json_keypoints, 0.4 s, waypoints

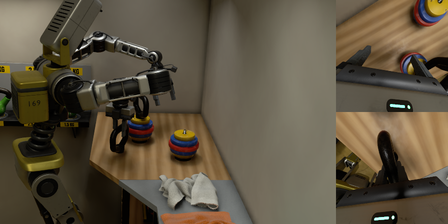R 274 -93 108, -1 0 -100, 68 -73 0, 26. L 560 37 180, 15 -35 -92, -92 -40 0, 110. Base. Camera -365 -1614 813, 47 82 -34, 88 -48 6
{"right": {"points": [274.2, -93.0, 228.4, 258.0, -76.5, 108.4, 289.1, -110.0, 108.3]}, "left": {"points": [541.4, 78.5, 291.4, 500.0, 10.7, 180.5, 619.2, 62.6, 180.4]}, "base": [0.0, 0.0, 0.000]}

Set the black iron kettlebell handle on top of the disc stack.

{"right": {"points": [333.3, -120.8, 292.9, 326.7, -112.5, 173.0, 340.0, -127.5, 172.9]}, "left": {"points": [540.8, 78.6, 291.8, 499.5, 10.8, 180.8, 618.6, 62.7, 180.8]}}
